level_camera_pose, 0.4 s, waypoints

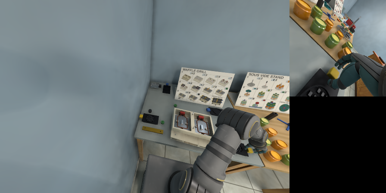R 667 668 190, 0 100 0, 96 0 -28, 41, tips 13 13 104, 20 66 105, 5 66 105. Base. Camera 694, 0 71 70, 100 0 0
R667667297500600500596500472041t500500500i500500500m500500500 B500500500

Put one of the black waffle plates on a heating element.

R667668297500600500596500472033t500505500i500495500m500495500
